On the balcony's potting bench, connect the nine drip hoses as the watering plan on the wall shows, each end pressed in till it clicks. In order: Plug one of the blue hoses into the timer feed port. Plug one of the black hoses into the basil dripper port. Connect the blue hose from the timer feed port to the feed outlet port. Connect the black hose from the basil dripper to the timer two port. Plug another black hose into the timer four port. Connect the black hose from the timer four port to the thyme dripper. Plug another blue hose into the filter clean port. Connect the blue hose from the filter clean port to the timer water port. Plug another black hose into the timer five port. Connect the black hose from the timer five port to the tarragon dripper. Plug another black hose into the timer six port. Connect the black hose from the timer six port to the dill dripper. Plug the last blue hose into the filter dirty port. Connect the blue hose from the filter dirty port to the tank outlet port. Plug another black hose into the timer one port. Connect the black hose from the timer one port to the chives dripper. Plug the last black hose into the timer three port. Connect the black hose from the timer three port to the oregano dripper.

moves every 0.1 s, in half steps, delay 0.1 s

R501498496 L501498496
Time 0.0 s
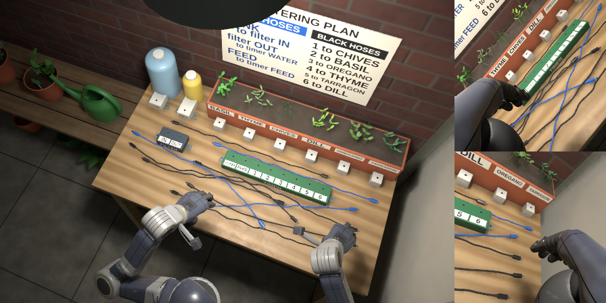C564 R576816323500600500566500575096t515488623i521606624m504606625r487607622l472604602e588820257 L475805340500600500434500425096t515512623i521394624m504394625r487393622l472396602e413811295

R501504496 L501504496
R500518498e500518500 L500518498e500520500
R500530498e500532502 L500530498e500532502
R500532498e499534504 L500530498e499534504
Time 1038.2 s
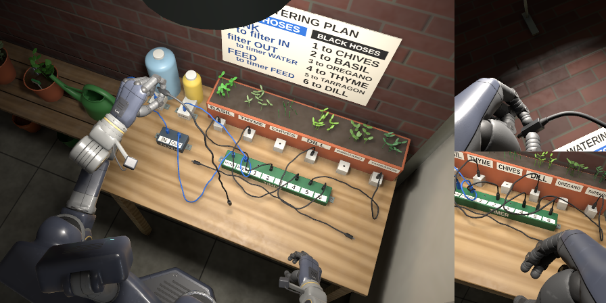C564 R545827306462591519546500589029t515525624i524569626m506569625r490540566l479539560e520832225 L463704390566540563481591462002t519466606i519444607m506454562r490457556l478458551e404771388

L583504470496512497500
L583506470496512499500
L583506470496512499500
L583506470496512497500
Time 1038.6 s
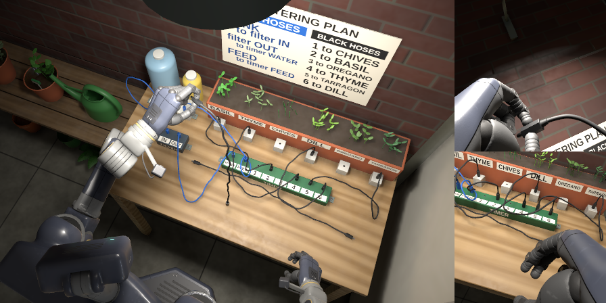C564 R545827306462591519546500589029t515525624i524569626m506569625r490540566l479539560e520832225 L484705383572542556478589461002t518466606i519444607m506454562r490457556l478458551e416772384

L583506470496512497500
L583506470496512497500
L583504470496512497500e538502473
L584504468496512497500e537498471
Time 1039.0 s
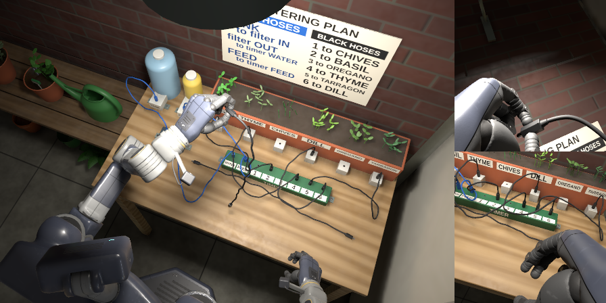C564 R545827306462591519546500589029t515525624i524569626m506569625r490540566l479539560e520832225 L504707377577543547475588460002t518466606i519444607m506454562r490457556l478458551e426772378

L583504470496512497500e537496467
L583506470496512497500e538498465
L583506470496512497500e538498463
L583506470496512497500e539496459
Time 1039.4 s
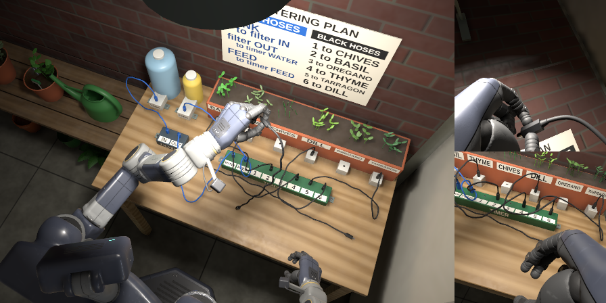C564 R545827306462591519546500589029t515525624i524569626m506569625r490540566l479539560e520832225 L524708370581543539473587460002t518466606i519444607m506454562r490457556l478458551e435771371

L583506470496512497500e537490457
L577504471496510497500
L562502477498508498500
L539502486498506498500
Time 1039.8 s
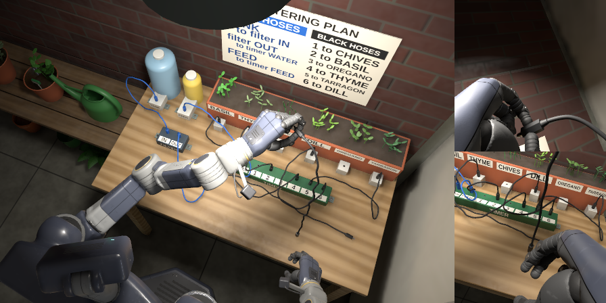C564 R545827306462591519546500589029t515525624i524569626m506569625r490540566l479539560e519832225 L543710364584544531470587460002t518466606i519444607m506454562r490457556l478458551e443770361

L511500494
hold
hold
L496498499
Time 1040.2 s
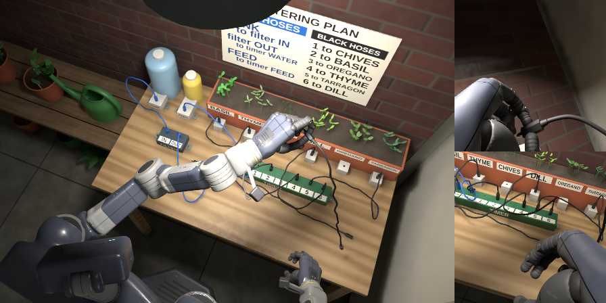C564 R545827306462591519546500589029t515525624i524569626m506569625r490540566l479539560e519832225 L547710363585543529470587460002t518466606i519444607m506454562r490457556l478458551e445769358

hold
hold
hold
hold
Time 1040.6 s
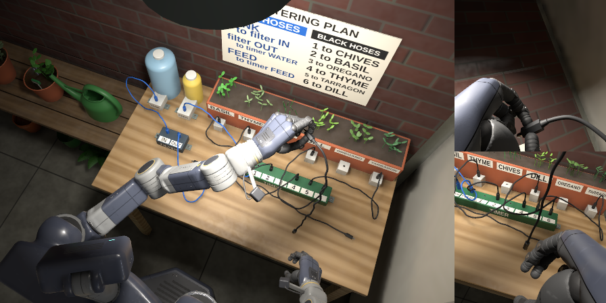C564 R545827306462591519546500589029t515525624i524569626m506569625r490540566l479539560e519832225 L547710363585543529470587460002t518466606i519444607m506454562r490457556l478458551e445769358

L492496501
L492496501
hold
hold
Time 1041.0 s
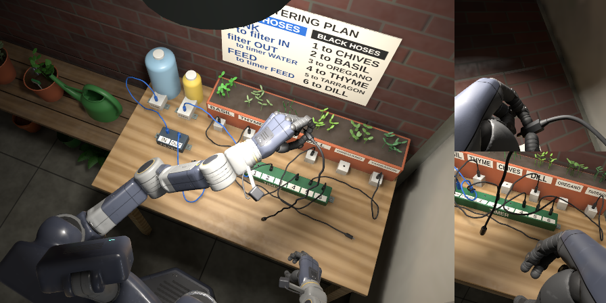C564 R545827306462591519546500589029t515525624i524569626m506569625r490540566l479539560e519832225 L546710363585543529470587460002t518466606i519444607m506454562r490457556l478458551e445769358

hold
hold
hold
hold
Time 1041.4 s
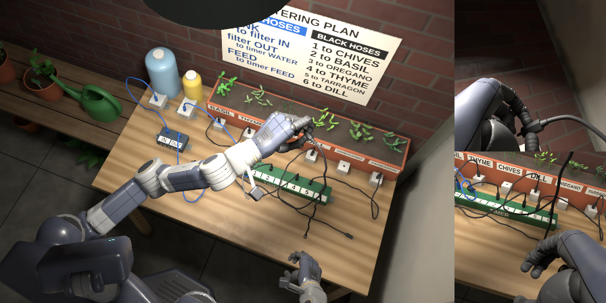C564 R545827306462591519546500589029t515525624i524569626m506569625r490540566l479539560e519832225 L547710363585543529470587460002t518466606i519444607m506454562r490457556l478458551e445769358

hold
hold
hold
hold
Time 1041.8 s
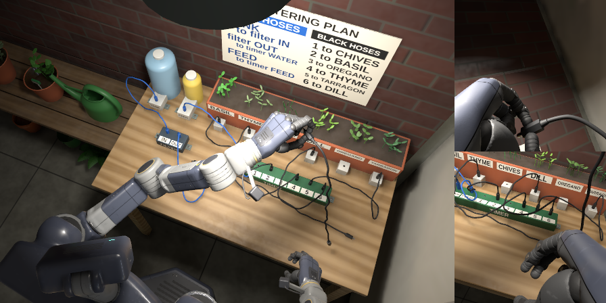C564 R545827306462591519546500589029t515525624i524569626m506569625r490540566l479539560e519832225 L547710363585543529470587460002t518466606i519444607m506454562r490457556l478458551e445769358

hold
hold
hold
hold
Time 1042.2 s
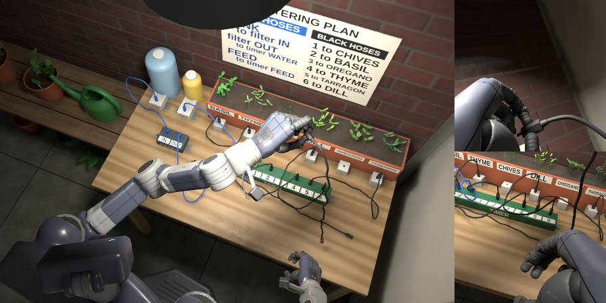C564 R545827306462591519546500589029t515525624i524569626m506569625r490540566l479539560e519832225 L547710363585543529470587460002t518466606i519444607m506454562r490457556l478458551e445769358

hold
hold
hold
hold
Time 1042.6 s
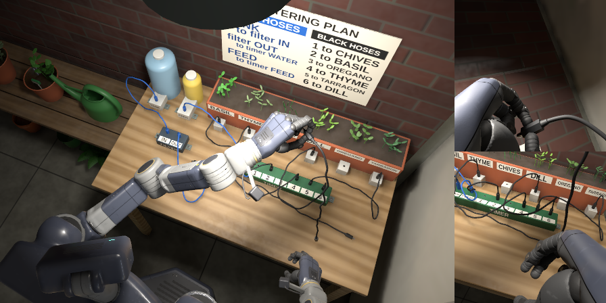C564 R545827306462591519546500589029t515525624i524569626m506569625r490540566l479539560e519832225 L547710363585543529470587460002t518466606i519444607m506454562r490457556l478458551e445769358

hold
hold
hold
hold
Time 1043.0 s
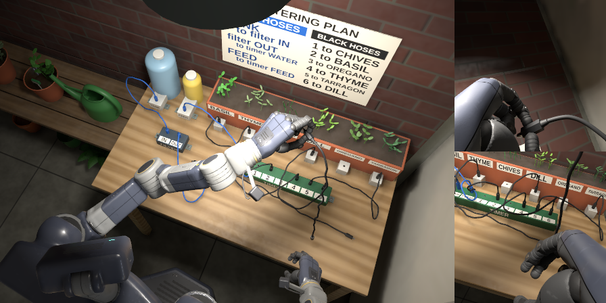C564 R545827306462591519546500589029t515525624i524569626m506569625r490540566l479539560e519832225 L547710363585543529470587460002t518466606i519444607m506454562r490457556l478458551e445769358

hold
hold
hold
hold
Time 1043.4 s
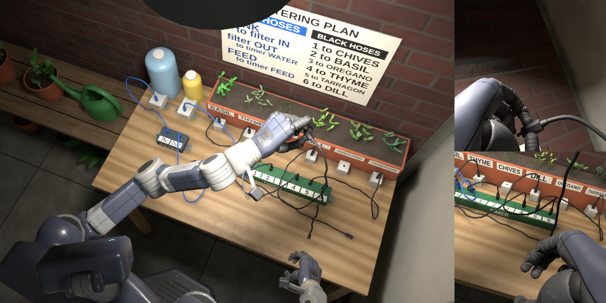C564 R545827306462591519546500589029t515525624i524569626m506569625r490540566l479539560e519832225 L547710363585543529470587460002t518466606i519444607m506454562r490457556l478458551e445769358

hold
hold
hold
hold
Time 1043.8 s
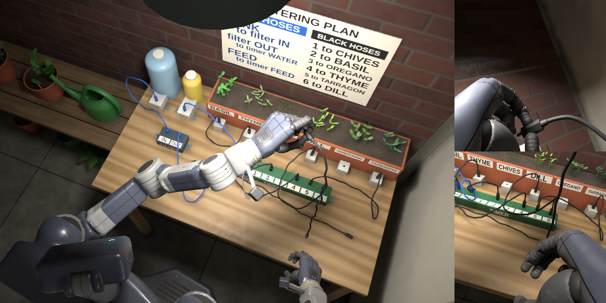C564 R545827306462591519546500589029t515525624i524569626m506569625r490540566l479539560e519832225 L547710363585543529470587460002t518466606i519444607m506454562r490457556l478458551e445769358

Lt503493497i501505498
hold
hold
hold
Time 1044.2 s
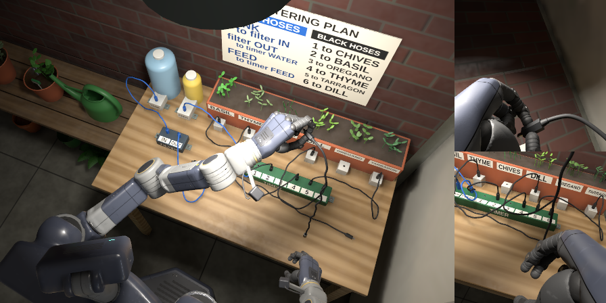C564 R545827306462591519546500589029t515525624i524569626m506569625r490540566l479539560e519832225 L547710363585543529470587460002t519466606i519444608m506454562r490457556l478458551e445769358

hold
hold
hold
hold
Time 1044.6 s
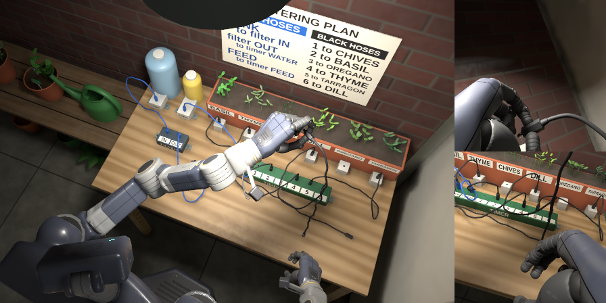C564 R545827306462591519546500589029t515525624i524569626m506569625r490540566l479539560e519832225 L547710363585543529470587460002t519466606i519443608m506454562r490457556l478458551e445769358

hold
hold
hold
hold
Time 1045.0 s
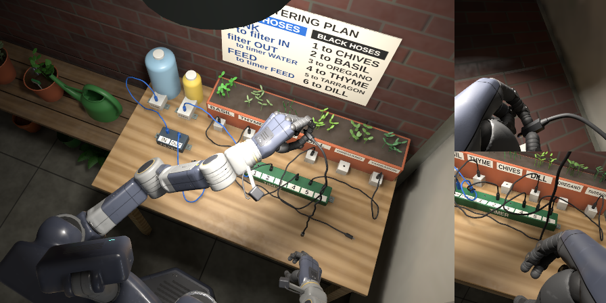C564 R545827306462591519546500589029t515525624i524569626m506569625r490540566l479539560e519832225 L547710363585543529470587460002t519466606i519443608m506454562r490457556l478458551e445769358

hold
hold
hold
hold
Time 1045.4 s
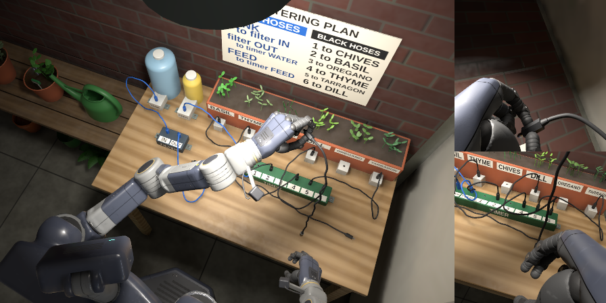C564 R545827306462591519546500589029t515525624i524569626m506569625r490540566l479539560e519832225 L547710363585543529470587460002t519466606i519443608m506454562r490457556l478458551e445769358

hold
hold
hold
hold
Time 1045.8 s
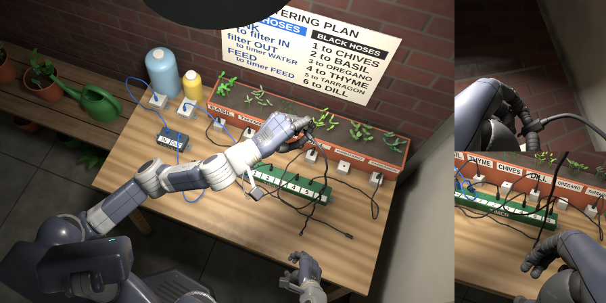C564 R545827306462591519546500589029t515525624i524569626m506569625r490540566l479539560e519832225 L547710363585543529470587460002t519466606i519443608m506454562r490457556l478458551e445769358

hold
hold
hold
hold
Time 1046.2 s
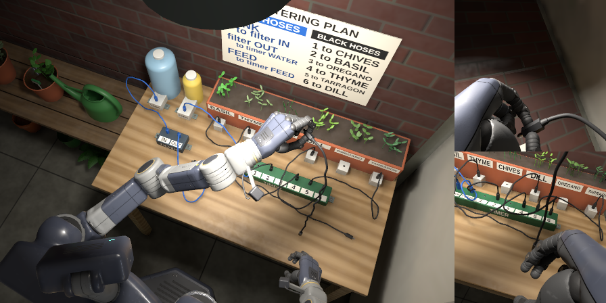C564 R545827306462591519546500589029t515525624i524569626m506569625r490540566l479539560e519832225 L547710363585543529470587460002t519466606i519443608m506454562r490457556l478458551e445769358

hold
hold
L490526500498500502500
L484556502495500503500
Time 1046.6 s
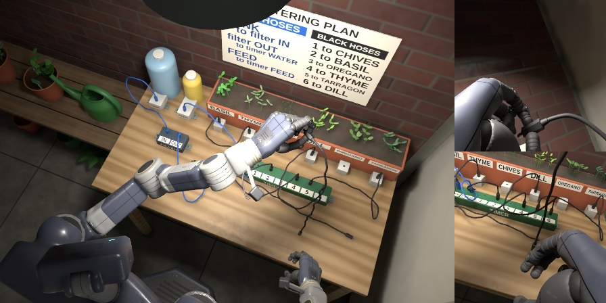C564 R545827306462591519546500589029t515525624i524569626m506569625r490540566l479539560e519832225 L546710363585543529470586460002t519466606i519443608m506454562r490457556l478458551e445769358

R496498499 L479570505493500505500t501493497i501506497
L475570504491498505500e488552524
L469568503491498507500e484546526
L463566502491498507500e484546526
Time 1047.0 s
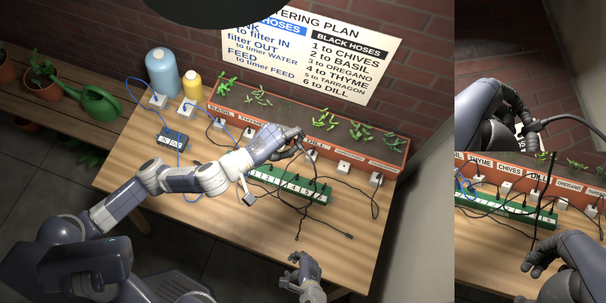C564 R545827306462591519546500589029t515525624i524569626m506569625r490540566l479539560e520832225 L542726364583548527467583455002t518466606i519443608m506454562r490457556l478458551e443780364

L457562506491496507500
L450558507489494508500
L444552508488494510500
L440548507488494510500
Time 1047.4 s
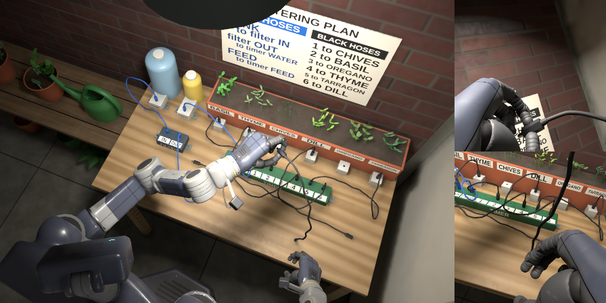C564 R545827306462591519546500589029t515525624i524569626m506569625r490540566l479539560e519832225 L532740365580554526465577447002t518466606i519443608m506454562r490457556l478458551e439790369

L438546509486494510500
L438544509487494508500e477526517
L438544511487494508500e475526516
L438546511487494508500e473528516
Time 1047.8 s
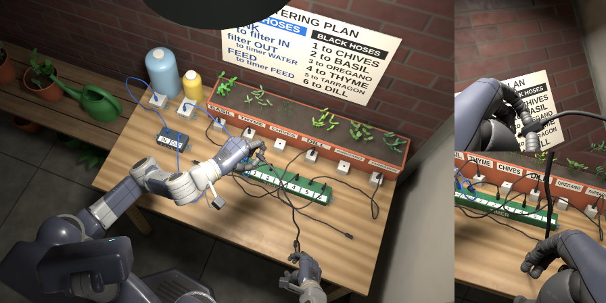C564 R545827306462591519546500589029t515525624i524569626m506569625r490540566l479539560e520832225 L519751367575562524463569438002t519466606i519443608m506454562r490457556l478458551e433797372

L438546511487494508500
L437546513487496508500
L439546515485496506500
L439546513485496506500
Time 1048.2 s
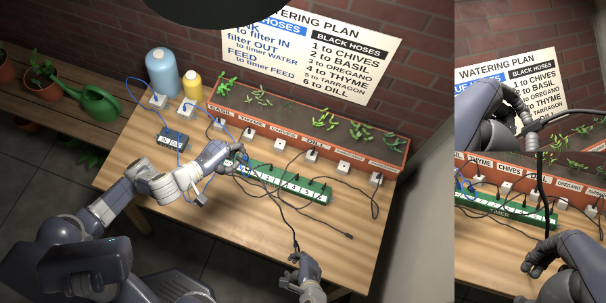C564 R545827306462591519546500589029t515525624i524569626m506569625r490540566l479539560e520832225 L505762369571568520462561430002t519466606i519443608m506454562r490457556l478458551e427805376

L439546513485498504500
L441548515485498504500
L441548517485498504500e457542506
L441546515485498504500
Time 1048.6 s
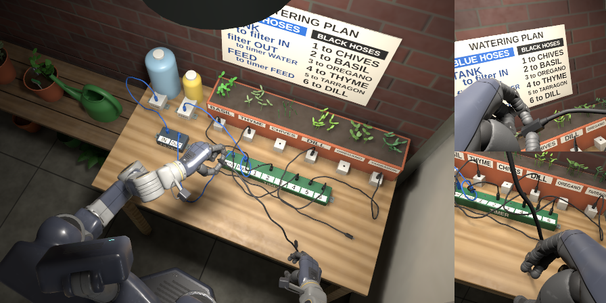C564 R545827306462591519546500589029t515525624i524569626m506569625r490540566l479539560e520832225 L493773372569571513462551423002t519466606i519443608m506454562r490457556l478458551e420815376

L445542514487498504500
L456534511489498504500
L475520506
hold
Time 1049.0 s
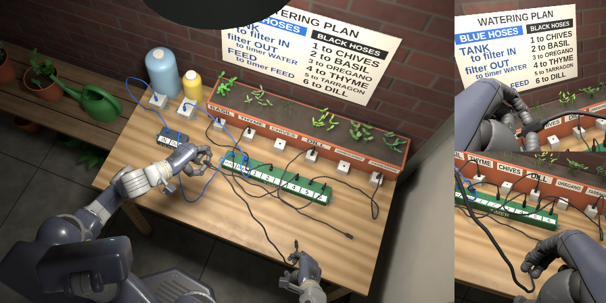C564 R545827306462591519546500589029t515525624i524569626m506569625r490540566l479539560e520832225 L482782375567574508462543418002t519466606i519443608m506454562r490457556l478458551e411824376

hold
hold
L496498499498500500500
hold
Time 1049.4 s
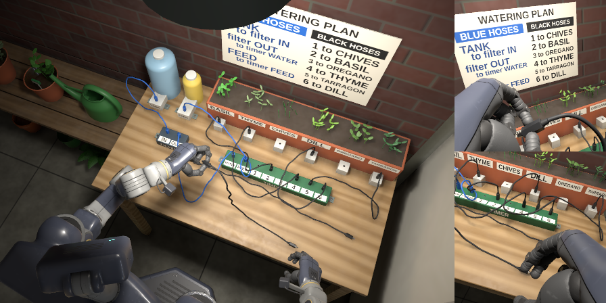C564 R545827306462591519546500589029t515525624i524569626m506569625r490540566l479539560e520832225 L482782375567574507462542418002t519466606i519443608m506454562r490457556l478458551e411824376

hold
hold
hold
hold
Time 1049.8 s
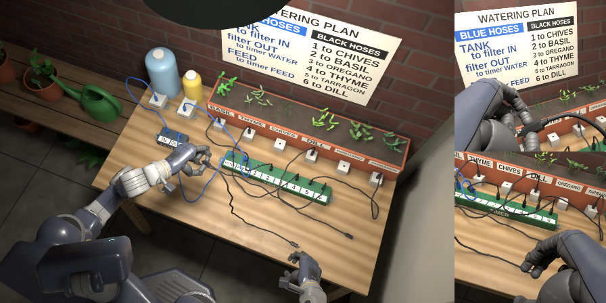C564 R545827306462591519546500589029t515525624i524569626m506569625r490540566l479539560e520832225 L482782375567574507462542418002t519466606i519443608m506454562r490457556l478458551e411824376

hold
hold
hold
hold
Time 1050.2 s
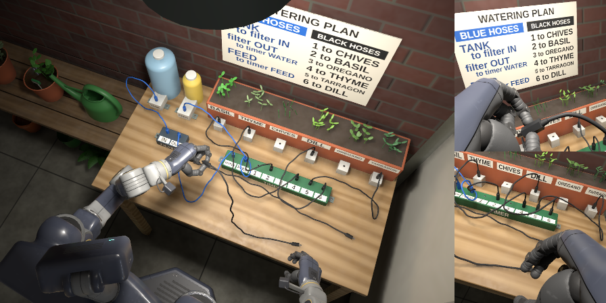C564 R545827306462591519546500589029t515525624i524569626m506569625r490540566l479539560e520832225 L482782375567574507462542418002t519466606i519443608m506454562r490457556l478458551e411824376

hold
Li501507496
hold
hold
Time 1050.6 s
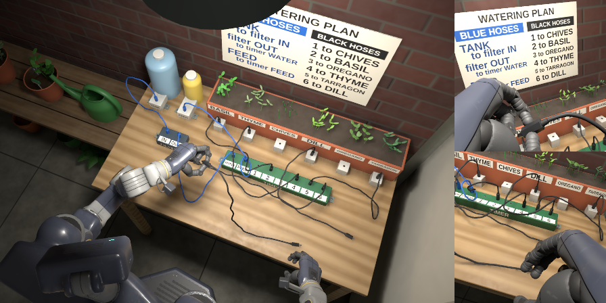C564 R545827306462591519546500589029t515525624i524569626m506569625r490540566l479539560e520832225 L482782375567574507462542418002t519466606i520444608m506454562r490457556l478458551e411824376

hold
hold
hold
hold
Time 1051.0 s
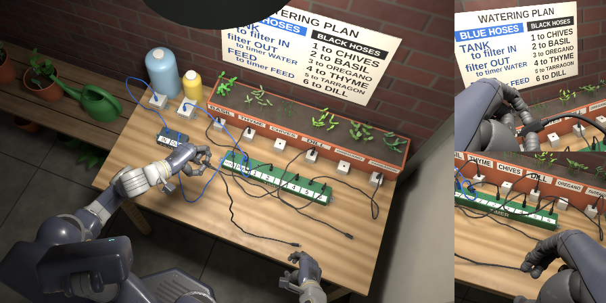C564 R545827306462591519546500589029t515525624i524569626m506569625r490540566l479539560e520832225 L482782375567574507462542418002t519466606i520444608m506454562r490457556l478458551e411824376

hold
hold
hold
hold
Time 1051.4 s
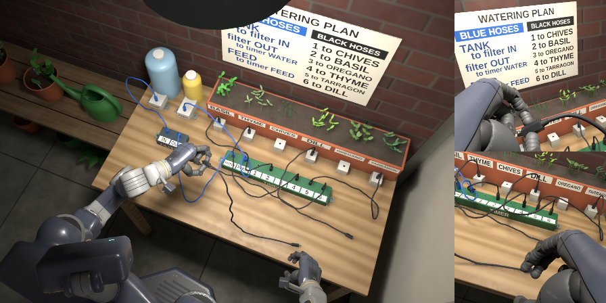C564 R545827306462591519546500589029t515525624i524569626m506569625r490540566l479539560e520832225 L482782375567574507462542418002t519466606i520444608m506454562r490457556l478458551e411824376

hold
hold
hold
hold
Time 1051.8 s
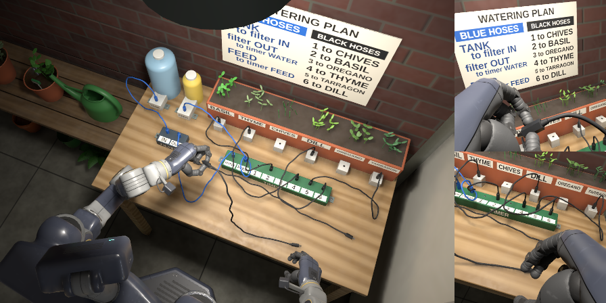C564 R545827306462591519546500589029t515525624i524569626m506569625r490540566l479539560e520832225 L482782375567574507462542418002t519466606i520444608m506454562r490457556l478458551e411824376

hold
hold
hold
hold
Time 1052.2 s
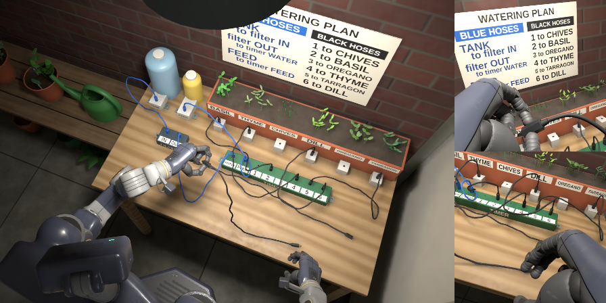C564 R545827306462591519546500589029t515525624i524569626m506569625r490540566l479539560e520832225 L482782375567574507462542418002t519466606i520444608m506454562r490457556l478458551e411824376

hold
R479480517501500504500 L483526505494500499500
R460460538503498509500 L470554512486500498500
R447450555504496511500 L463566517482500497500
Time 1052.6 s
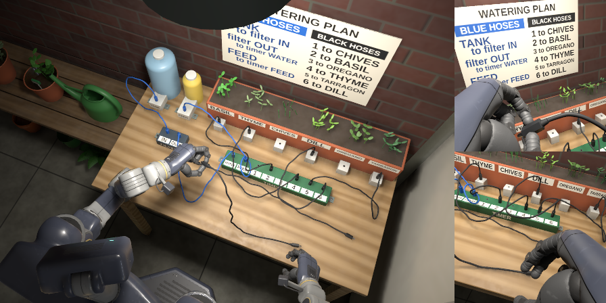C564 R542824309460590520546500589029t515525624i524569626m506569625r490540566l479539560e521831226 L480786376567574504462539416002t519466606i520444608m506454562r490457556l478458551e409827375

R438450561506498513500e542474527 L461568518480500497500
R433458567508498515500e538478530 L461570516480500497500
R431468568508498515500 L461570514480500499500
R429480570508496515500 L463570515480500499500
